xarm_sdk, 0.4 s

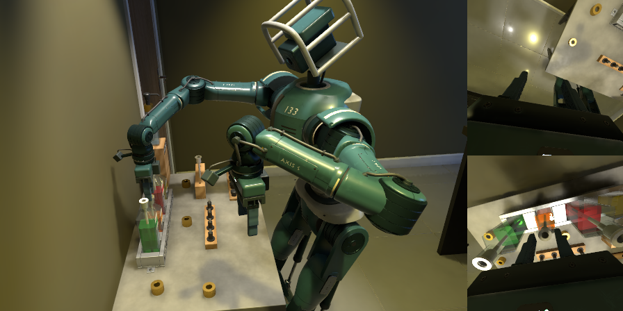R 551 -77 181, 0 0 -100, -17 -98 0, 37. L 337 344 327, 0 0 -100, 0 -100 0, 68. Base. Camera 516 990 821, -21 -87 -45, -97 25 -3
right.set_servo_cartesian([551.1, -77.4, 181.2, 179.8, 0.0, -10.0])
right.set_gripper_position(290)
left.set_servo_cartesian([336.9, 343.6, 326.8, -180.0, -0.3, 0.1])
left.set_gripper_position(524)
base.move(0.0, 0.0, 0.0)

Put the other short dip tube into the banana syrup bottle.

right.set_servo_cartesian([545.0, -85.2, 223.7, 179.8, 0.0, -10.0])
right.set_gripper_position(334)
left.set_servo_cartesian([336.8, 343.4, 326.8, -180.0, -0.3, 0.1])
base.move(0.0, -0.1, 0.0)
